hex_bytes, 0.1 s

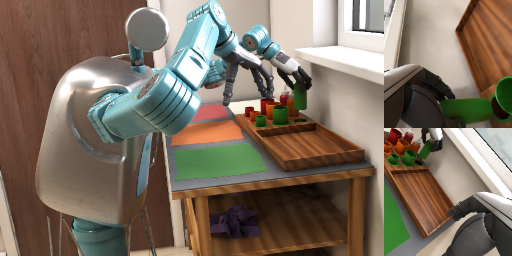R 115 224 1010, 0 100 0, 88 0 47, 96, tips 15 -12 123, 21 106 124, 4 106 125. L 334 290 1380, 45 85 28, -52 0 85, 34, tips 16 -21 124, 22 -69 125, 4 -71 126. Base. Camera 442, -2 28 96, 100 9 0

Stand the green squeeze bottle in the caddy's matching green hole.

80080080080080080000080080080080080080080080080082E800842800800800CCE800800800800800800800800800800800800
